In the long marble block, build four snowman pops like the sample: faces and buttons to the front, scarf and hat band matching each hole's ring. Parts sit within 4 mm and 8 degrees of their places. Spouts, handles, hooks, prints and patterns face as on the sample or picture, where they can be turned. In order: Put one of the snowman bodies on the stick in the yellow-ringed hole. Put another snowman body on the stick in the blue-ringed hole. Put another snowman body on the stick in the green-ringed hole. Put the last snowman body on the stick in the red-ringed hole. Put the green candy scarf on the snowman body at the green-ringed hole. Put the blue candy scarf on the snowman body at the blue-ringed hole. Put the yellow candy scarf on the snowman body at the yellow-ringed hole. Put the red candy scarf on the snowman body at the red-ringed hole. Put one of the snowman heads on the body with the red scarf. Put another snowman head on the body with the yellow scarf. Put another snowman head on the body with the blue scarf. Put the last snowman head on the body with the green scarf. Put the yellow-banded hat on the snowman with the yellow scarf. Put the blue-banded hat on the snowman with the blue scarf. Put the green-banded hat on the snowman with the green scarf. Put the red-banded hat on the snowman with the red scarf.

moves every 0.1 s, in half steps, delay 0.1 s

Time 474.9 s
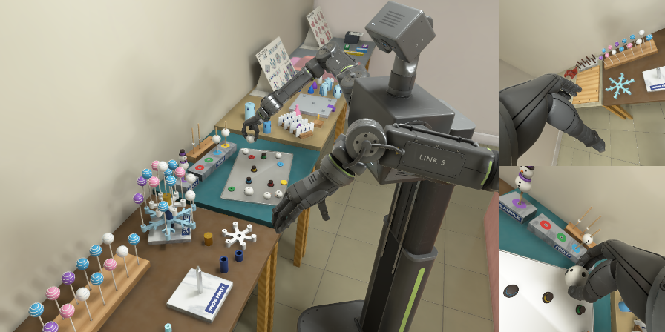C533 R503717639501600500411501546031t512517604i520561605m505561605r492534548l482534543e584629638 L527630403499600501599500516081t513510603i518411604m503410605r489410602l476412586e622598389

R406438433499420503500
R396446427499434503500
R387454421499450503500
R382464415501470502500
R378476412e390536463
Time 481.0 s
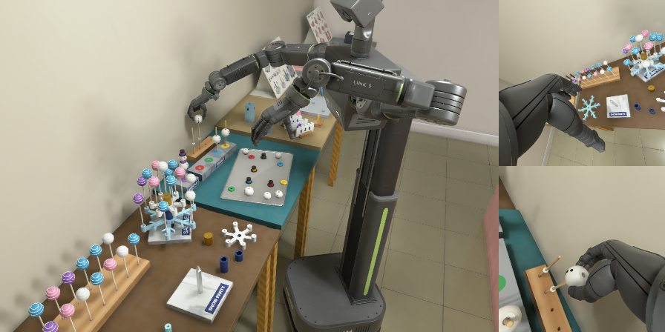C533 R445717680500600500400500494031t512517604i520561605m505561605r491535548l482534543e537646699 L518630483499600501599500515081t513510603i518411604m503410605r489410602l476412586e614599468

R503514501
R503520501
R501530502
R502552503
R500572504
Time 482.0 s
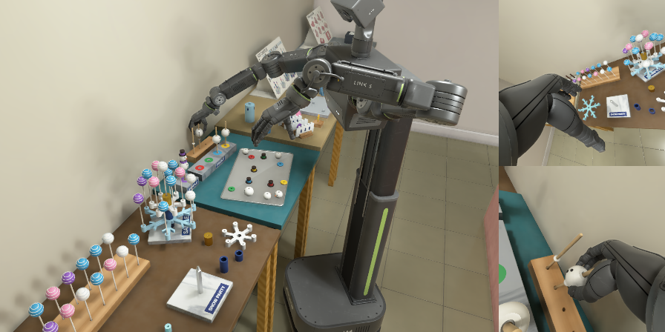C533 R444737681500600500400500493031t512517604i520560605m505561605r491535548l482534543e532657691 L518630483499600501599500515081t513510603i518411604m503410605r489410602l476412586e614599468

hold
hold
hold
hold
R503478501e499482510
R503452501
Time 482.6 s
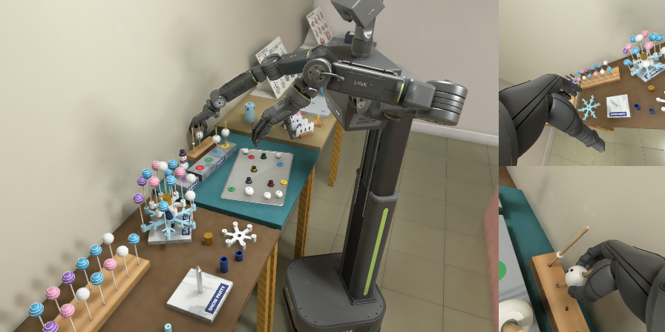C533 R445739681500600500400500494031t512517604i520560605m505561605r491535548l482534543e532657690 L518630483499600501599501515081t513510603i518411604m503410605r489410602l476412586e614599468

R501428502
R503420498500498500500
R506422494500488500500
R509432488500476500500
R513442474500464500500
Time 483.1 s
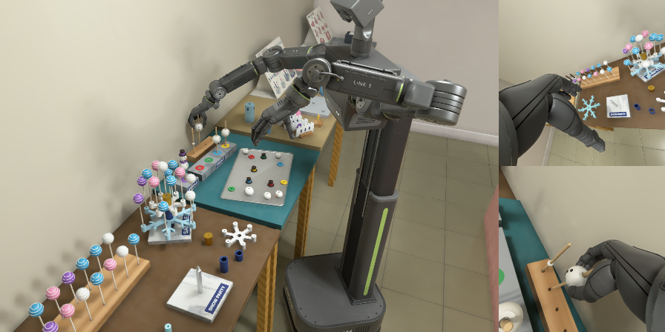C533 R445724681500600501401500490031t512517604i520560605m505561605r491535548l482534543e535649697 L518630483499600501599500515081t513510603i518411604m503410605r489410602l476412586e614599468

R521454456500452500500
R532472434499438498500
R541492420497426499500
R545512411497420499500
R544524410498422501500
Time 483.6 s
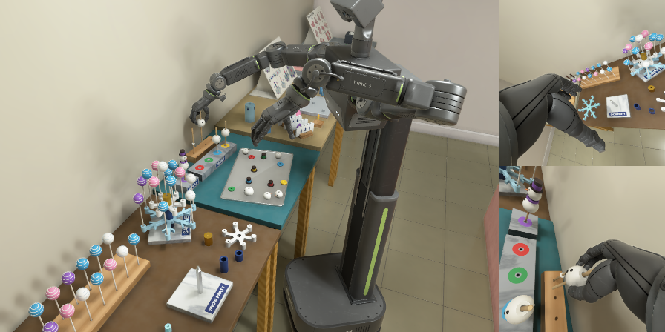C533 R451718669500600501413500450031t512517604i520560605m505561605r491535548l482534543e537649699 L518630483499600501599500515081t513510603i518411604m503410605r489410602l476412586e614599468

R540528419498436501500
R532526434500452500500e485518481
R522518461499472498500
hold
hold
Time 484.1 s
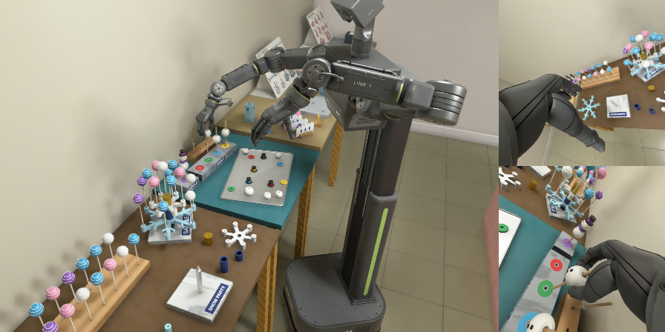C533 R457723655500600500439500421031t512517604i520560605m505561605r491535548l482534543e535652696 L518630483499600501599500515081t513510603i518411604m503410605r489410602l476412586e614599468

hold
hold
hold
R502514499
R500526500501502497500
R500534500
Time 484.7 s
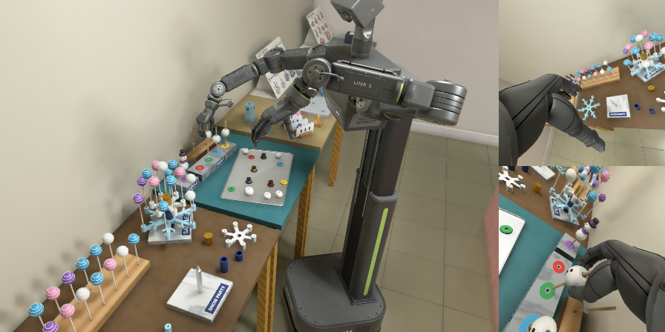C533 R457724655500600500440500420031t512517604i520560605m505561605r491535548l482534543e535653695 L518630483499600501599500515081t513510603i518411604m503410605r489410602l476412586e614599468

R502530499
R503520501502500499500
hold
hold
hold
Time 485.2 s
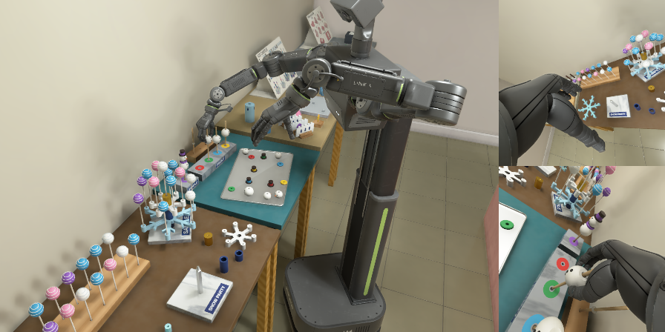C533 R457729655502600501439502421031t512517604i520560605m505561605r491535548l482534543e534656693 L518630483499600501599500515081t513510603i518411604m503410605r489410602l476412586e614599468

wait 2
R502500499
R502502499
R503506501
R503506501
R503508501
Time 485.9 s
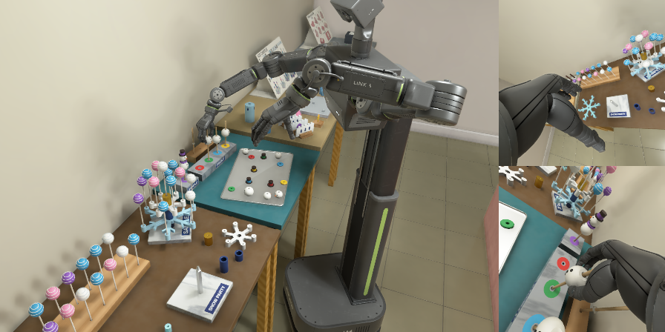C533 R457730655502600501439502421031t512517604i520560605m505561605r491535548l482534543e534656693 L518630483499600501599500515081t513510603i518411604m503410605r489410602l476412586e614599468

R503510501
R503512501
R503512501
R502510499
R502510499
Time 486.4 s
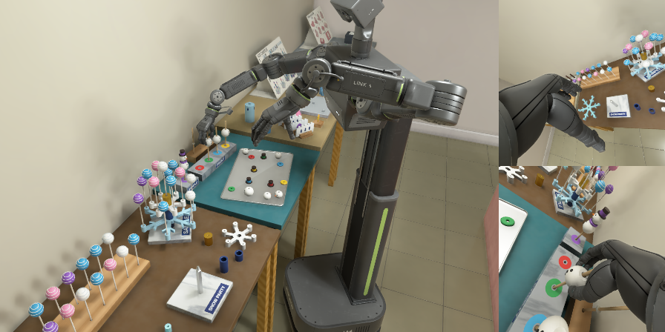C533 R457733655502600501439502421031t512517604i520560605m505561605r491535548l482534543e534658692 L518630483499600501599500515081t513510603i518411604m503410605r489410602l476412586e614599468

R502512499
R503512501
R503512501
R503512501
R503512501
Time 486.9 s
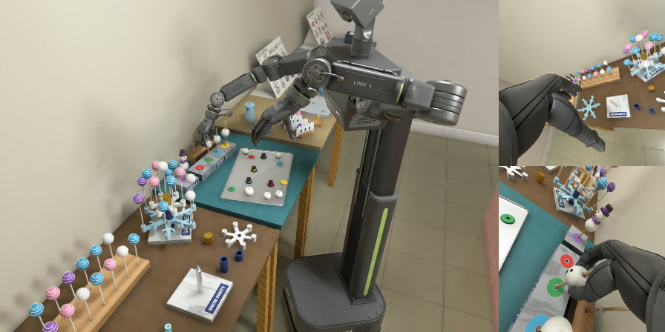C533 R457736655502600501439502421031t512517604i520560605m505561605r491535548l482534543e533659690 L518630483499600501599500515081t513510603i518411604m503410605r489410602l476412586e614599468

R501512502
R501512502
R502510499
hold
hold
